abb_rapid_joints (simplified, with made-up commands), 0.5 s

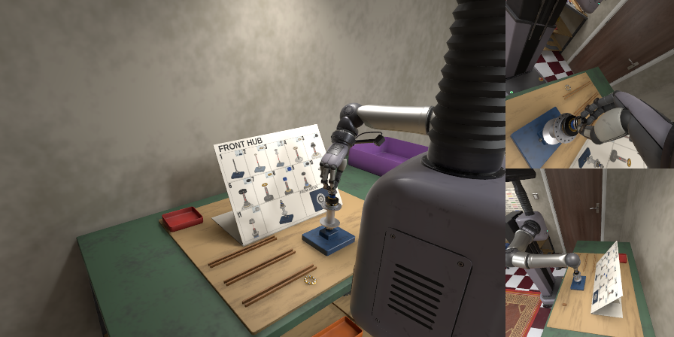R joints 137 84 39 89 -49 -86 -92, 396 -358 184, 0 0 -100, -3 100 0, 8, tips 12 29 104, 19 51 105, 4 49 104, -8 36 47. Torso joints 842. Base. Camera -15 343 549, 67 -65 -37, -70 -72 -1
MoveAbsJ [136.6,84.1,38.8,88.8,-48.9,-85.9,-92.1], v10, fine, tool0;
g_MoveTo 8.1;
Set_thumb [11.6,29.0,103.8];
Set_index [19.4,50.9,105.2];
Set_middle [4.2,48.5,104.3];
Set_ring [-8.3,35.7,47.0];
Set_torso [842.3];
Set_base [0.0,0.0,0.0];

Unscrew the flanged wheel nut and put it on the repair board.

MoveAbsJ [125.6,61.3,37.9,80.9,-52.3,-106.0,-150.5], v200, fine, tool0;
g_MoveTo 0.0;
Set_thumb [13.7,40.6,99.9];
Set_index [18.2,43.2,102.6];
Set_middle [4.4,43.8,102.3];
Set_ring [-8.3,36.0,46.7];
Set_base [-0.1,-0.2,0.0];
